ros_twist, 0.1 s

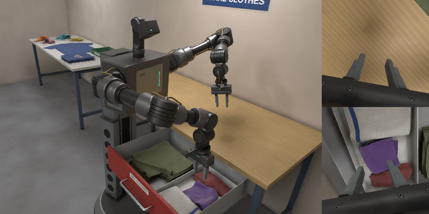R 540 -105 189, 5 -1 -100, -97 25 -5, 50. L 425 324 358, 20 0 -98, -94 -27 -19, 45. Base. Camera 917 -947 968, -54 72 -44, 79 61 4

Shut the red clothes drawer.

right_twist: {linear: {x: -0.070, y: -0.114, z: 0.013}, angular: {x: 0.00, y: 0.05, z: 0.00}}
right_gripper: {position: 0.050}
left_twist: {linear: {x: 0.000, y: 0.000, z: 0.000}, angular: {x: 0.00, y: 0.00, z: 0.00}}
left_gripper: {position: 0.045}
cmd_vel: {linear: {x: 0.000, y: 0.000}, angular: {z: 0.00}}
